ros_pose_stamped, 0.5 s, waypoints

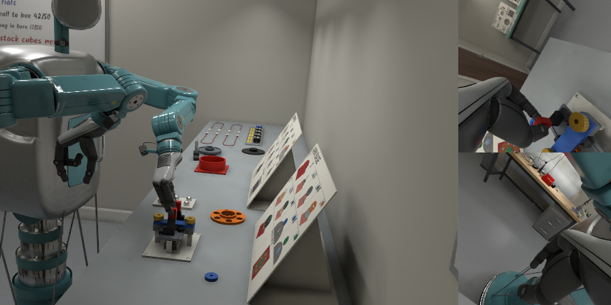R 250 -300 216, 0 0 -100, -100 2 0, 19, tips 15 23 124, 16 71 126, 6 43 74. L 436 -169 112, 31 -2 -95, 1 100 -2, 1, tips 16 -35 124, 16 -56 125, 7 -45 63. Base. Camera 669 -1210 533, -9 97 -24, 99 11 7
right_pose: {position: {x: 0.2500, y: -0.3001, z: 0.2157}, orientation: {x: 0.701, y: -0.713, z: -0.001, w: 0.000}}
right_gripper: {position: 0.0190}
right_thumb: {thumb_x: 0.0150, thumb_y: 0.0232, thumb_z: 0.1244}
right_index: {index_x: 0.0155, index_y: 0.0713, index_z: 0.1256}
right_middle: {middle_x: 0.0061, middle_y: 0.0430, middle_z: 0.0738}
left_pose: {position: {x: 0.4364, y: -0.1691, z: 0.1117}, orientation: {x: 0.005, y: 0.988, z: -0.009, w: 0.154}}
left_gripper: {position: 0.0009}
left_thumb: {thumb_x: 0.0160, thumb_y: -0.0347, thumb_z: 0.1238}
left_index: {index_x: 0.0159, index_y: -0.0565, index_z: 0.1251}
left_middle: {middle_x: 0.0067, middle_y: -0.0448, middle_z: 0.0630}
base: {forward: 0.0000, left: 0.0000, turn_left: 0.000}

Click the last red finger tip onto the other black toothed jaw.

right_pose: {position: {x: 0.2500, y: -0.2998, z: 0.2158}, orientation: {x: 0.701, y: -0.713, z: -0.001, w: 0.001}}
right_gripper: {position: 0.0193}
right_thumb: {thumb_x: 0.0153, thumb_y: 0.0233, thumb_z: 0.1243}
right_middle: {middle_x: 0.0057, middle_y: 0.0436, middle_z: 0.0733}
left_pose: {position: {x: 0.4368, y: -0.1671, z: 0.1116}, orientation: {x: 0.005, y: 0.988, z: -0.008, w: 0.154}}
left_gripper: {position: 0.0006}
left_thumb: {thumb_x: 0.0170, thumb_y: -0.0402, thumb_z: 0.1218}
left_index: {index_x: 0.0169, index_y: -0.0505, index_z: 0.1231}
left_middle: {middle_x: 0.0066, middle_y: -0.0442, middle_z: 0.0635}
